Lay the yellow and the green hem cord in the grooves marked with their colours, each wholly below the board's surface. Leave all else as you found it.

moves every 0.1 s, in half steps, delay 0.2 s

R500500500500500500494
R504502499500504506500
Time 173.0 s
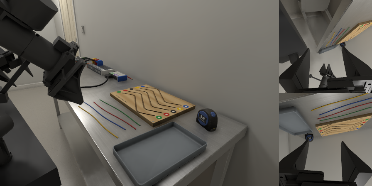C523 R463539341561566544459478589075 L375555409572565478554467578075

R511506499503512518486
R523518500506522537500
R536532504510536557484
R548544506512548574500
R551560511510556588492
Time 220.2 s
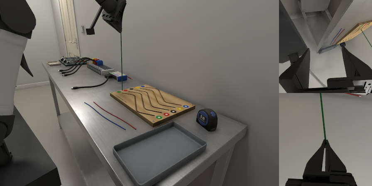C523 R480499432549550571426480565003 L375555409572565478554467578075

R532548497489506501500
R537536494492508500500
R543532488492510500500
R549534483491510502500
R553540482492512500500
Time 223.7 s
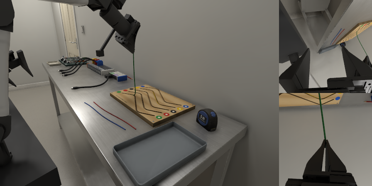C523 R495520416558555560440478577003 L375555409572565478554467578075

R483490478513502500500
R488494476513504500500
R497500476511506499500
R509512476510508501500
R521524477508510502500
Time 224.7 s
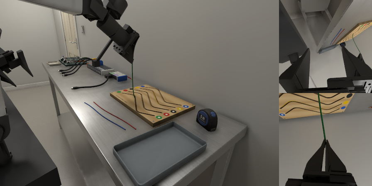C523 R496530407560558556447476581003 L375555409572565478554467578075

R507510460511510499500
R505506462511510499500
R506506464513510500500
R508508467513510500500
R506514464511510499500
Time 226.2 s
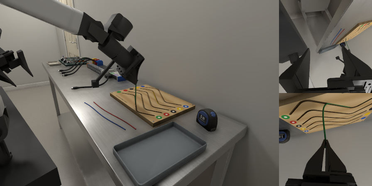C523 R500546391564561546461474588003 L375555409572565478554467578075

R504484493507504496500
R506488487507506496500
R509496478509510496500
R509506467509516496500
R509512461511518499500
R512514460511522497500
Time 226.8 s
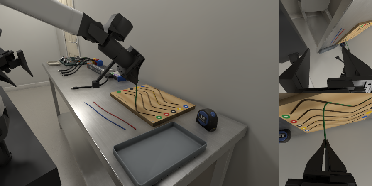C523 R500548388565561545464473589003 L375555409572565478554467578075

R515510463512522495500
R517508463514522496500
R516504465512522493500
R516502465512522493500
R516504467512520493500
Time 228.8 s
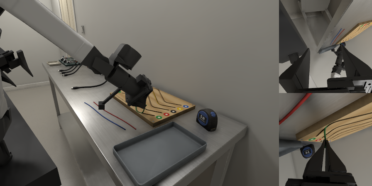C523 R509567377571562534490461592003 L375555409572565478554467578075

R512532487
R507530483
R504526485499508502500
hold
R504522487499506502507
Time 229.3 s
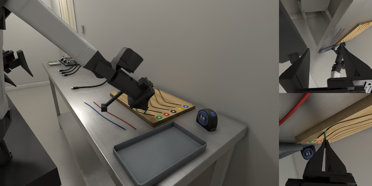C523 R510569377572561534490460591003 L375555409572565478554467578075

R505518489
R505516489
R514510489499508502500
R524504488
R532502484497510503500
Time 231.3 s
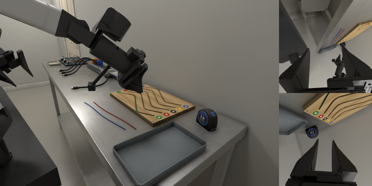C523 R498543364576558530495459591032 L375555409572565478554467578075

R423516449
R441518458
hold
R474520476
hold
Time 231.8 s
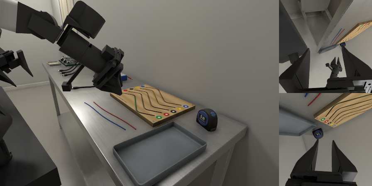C523 R488542358575559529497460592032 L375555409572565478554467578075

hold
hold
hold
hold
hold
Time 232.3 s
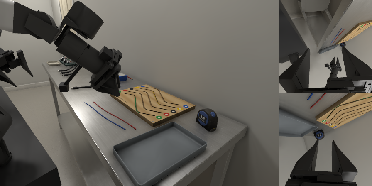C523 R487543358574561528498460592032 L375555409572565478554467578075

hold
hold
hold
hold
hold
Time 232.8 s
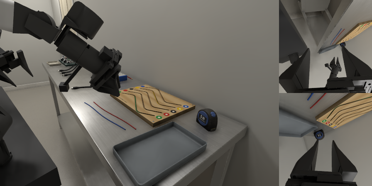C523 R487543358574561528498460592032 L375555409572565478554467578075

done
